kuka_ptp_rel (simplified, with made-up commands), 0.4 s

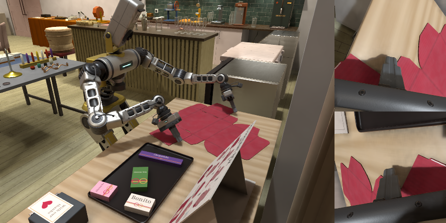R joints 50 38 -59 107 25 -85 136, 545 -183 808, 63 -10 -77, -77 -20 -61, 0. L joints 58 22 -26 49 52 -65 16, 698 259 810, 56 -31 -77, 12 -89 45, 0. Torso joints 314. Base. Camera 964 -1066 1445, -43 78 -45, 88 48 0

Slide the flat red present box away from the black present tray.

R: PTP_REL {A1 -1.61, A2 0.68, A3 -1.41, A4 2.13, A5 -1.38, A6 0.27, A7 1.92}
L: PTP_REL {A1 -5.37, A2 2.74, A3 0.64, A4 7.66, A5 -0.54, A6 -0.34, A7 3.52}
